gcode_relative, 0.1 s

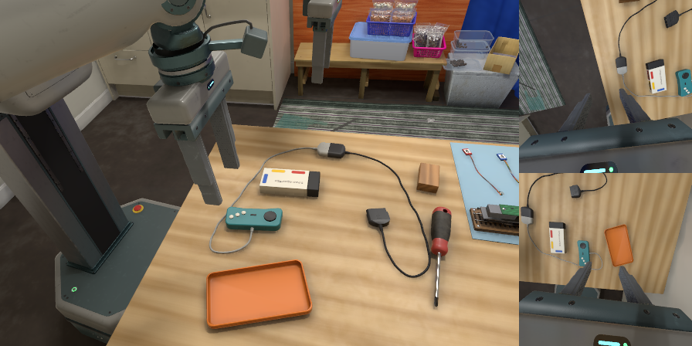R 655 -221 219, 7 1 -100, 6 -100 0, 66. L 708 207 184, -4 0 -100, 1 -100 0, 66. Camera 863 -540 563, -31 67 -67, 94 34 -9

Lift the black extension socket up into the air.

T1 G91 G1 X-2.8 Y23.3 Z-5.9 A0.1 B-1.7 C1.1 S66.0
T2 G91 G1 X9.4 Y-8.1 Z-9.3 A0.0 B0.7 C0.2 S66.0
